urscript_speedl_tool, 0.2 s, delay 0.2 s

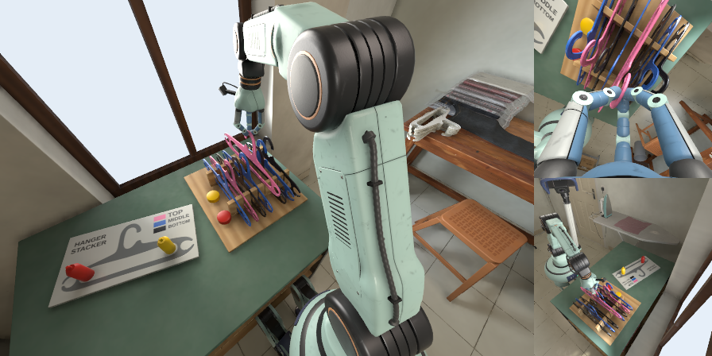R -60 387 544, -8 100 -2, 80 8 60, 1, tips 0 -11 146, 5 4 145, -7 4 145. Base. Camera 668, 0 75 66, 100 0 0

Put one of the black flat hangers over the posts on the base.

speedl(in_tool([-0.001, 0.027, 0.025, 0.00, 0.00, 0.05]), a=5)
rq_move(255)
set_thumb([0.000, 0.000, 0.000])
set_index([0.000, 0.000, 0.000])
set_middle([0.000, 0.000, 0.000])
set_base([0.000, 0.000, 0.00])
